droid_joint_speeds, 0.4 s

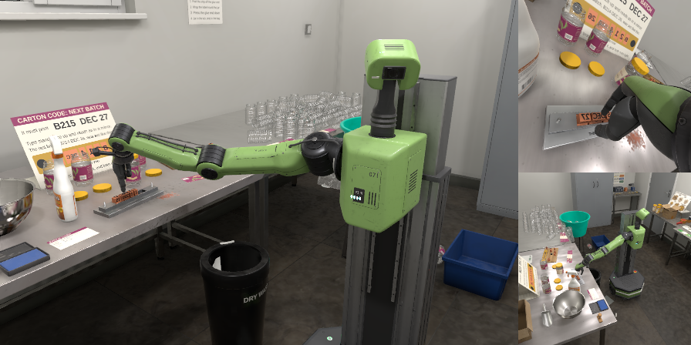R joints 54 67 42 -99 62, 321 -790 82, -2 2 -100, -50 -87 0, 11, tips 15 28 125, 16 65 126, 6 44 74, -10 40 66. Torso joints 465. Base. Camera 1122 429 614, -74 -58 -33, -61 79 -1

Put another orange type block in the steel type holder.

[0.01, 0.02, 0.02, -0.24, 0.64, 0.89, 0.000, 0.000, 0.000, 0.000, 0.000, 0.000, 0.000, 0.000, 0.000, 0.000, 0.000, 0.000, 0.000, 0.000, 0.000, 0.000]
